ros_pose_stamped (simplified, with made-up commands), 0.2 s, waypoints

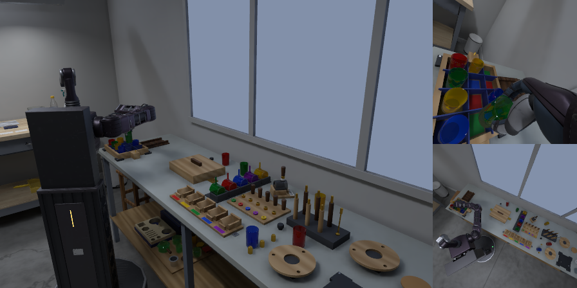R 624 -105 159, 0 0 -100, 98 -18 0, 40, tips 12 12 104, 20 65 105, 5 65 105, -8 34 48, -18 34 44. Base. Camera -1444 -608 732, 95 -4 -31, -5 -100 -2
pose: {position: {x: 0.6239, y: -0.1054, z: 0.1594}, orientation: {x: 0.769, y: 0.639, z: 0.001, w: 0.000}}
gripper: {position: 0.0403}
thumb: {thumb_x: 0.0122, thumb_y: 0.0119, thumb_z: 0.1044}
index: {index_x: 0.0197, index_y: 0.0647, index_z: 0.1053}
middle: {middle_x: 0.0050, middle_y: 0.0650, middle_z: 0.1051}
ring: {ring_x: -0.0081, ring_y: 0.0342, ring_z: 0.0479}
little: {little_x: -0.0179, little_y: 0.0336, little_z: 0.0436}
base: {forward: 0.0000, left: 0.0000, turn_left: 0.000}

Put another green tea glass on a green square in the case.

pose: {position: {x: 0.6220, y: -0.1106, z: 0.1287}, orientation: {x: 0.769, y: 0.639, z: 0.001, w: 0.000}}
gripper: {position: 0.0254}
thumb: {thumb_x: 0.0128, thumb_y: 0.0279, thumb_z: 0.1016}
index: {index_x: 0.0188, index_y: 0.0565, index_z: 0.1042}
middle: {middle_x: 0.0050, middle_y: 0.0567, middle_z: 0.1031}
ring: {ring_x: -0.0081, ring_y: 0.0343, ring_z: 0.0476}
little: {little_x: -0.0176, little_y: 0.0336, little_z: 0.0436}
base: {forward: 0.0000, left: 0.0001, turn_left: 0.000}
